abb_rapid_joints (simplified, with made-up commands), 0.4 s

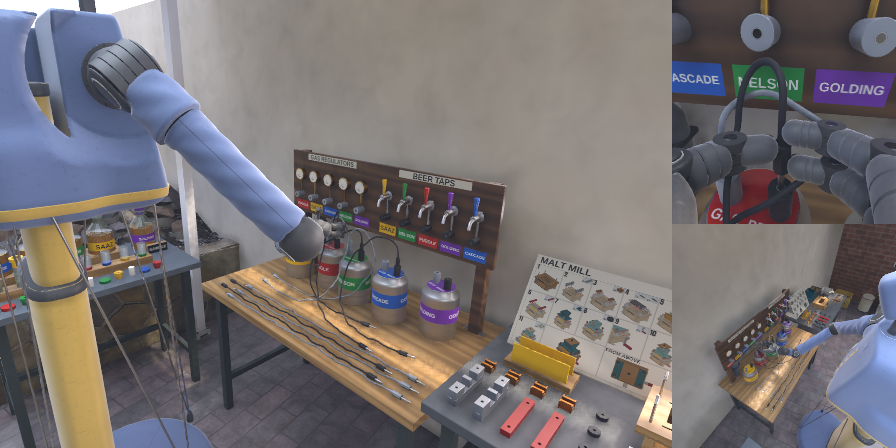R joints 37 33 -83 94 43 -35 136, 885 -51 277, 96 19 -22, 19 -98 -3, 5, tips 0 -16 159, 15 8 160, -15 14 160. Torso joints 937. Base. Camera -210 -1355 845, 61 73 -31, 77 -63 2
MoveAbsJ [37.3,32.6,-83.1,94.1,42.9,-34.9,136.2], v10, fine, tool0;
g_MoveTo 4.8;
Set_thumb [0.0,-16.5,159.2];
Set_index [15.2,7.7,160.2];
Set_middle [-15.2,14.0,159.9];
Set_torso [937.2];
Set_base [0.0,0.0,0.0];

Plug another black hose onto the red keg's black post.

MoveAbsJ [37.2,32.5,-83.1,94.0,42.9,-34.9,136.2], v10, fine, tool0;
g_MoveTo 0.0;
Set_thumb [0.0,7.5,141.7];
Set_index [15.2,-12.0,147.1];
Set_middle [-15.2,-5.7,149.0];
Set_base [-0.1,0.0,0.0];
